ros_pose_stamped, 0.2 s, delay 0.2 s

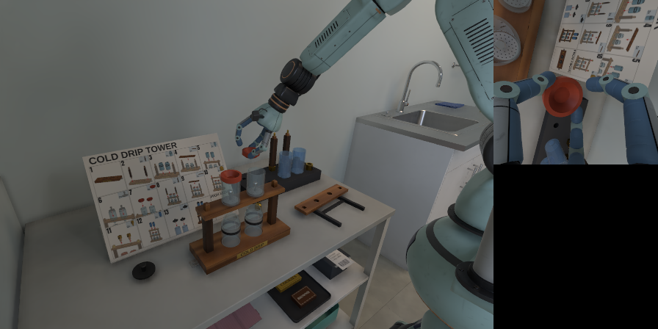R 525 262 268, 34 41 -85, 94 -20 28, 50, tips 0 -37 147, 21 12 143, -31 20 147. Base. Camera -106 705 568, 74 -52 -42, -57 -82 3
pose: {position: {x: 0.5250, y: 0.2617, z: 0.2678}, orientation: {x: -0.723, y: -0.632, z: -0.273, w: 0.045}}
gripper: {position: 0.0495}
thumb: {thumb_x: 0.0000, thumb_y: -0.0375, thumb_z: 0.1467}
index: {index_x: 0.0205, index_y: 0.0118, index_z: 0.1434}
middle: {middle_x: -0.0313, middle_y: 0.0199, middle_z: 0.1467}
base: {forward: 0.0000, left: 0.0000, turn_left: 0.000}

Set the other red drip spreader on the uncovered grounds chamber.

pose: {position: {x: 0.4484, y: 0.3017, z: 0.2881}, orientation: {x: -0.644, y: -0.713, z: -0.264, w: 0.082}}
gripper: {position: 0.0382}
thumb: {thumb_x: 0.0000, thumb_y: -0.0267, thumb_z: 0.1445}
index: {index_x: 0.0201, index_y: 0.0120, index_z: 0.1435}
middle: {middle_x: -0.0218, middle_y: 0.0076, middle_z: 0.1428}
base: {forward: 0.0000, left: -0.0001, turn_left: 0.000}
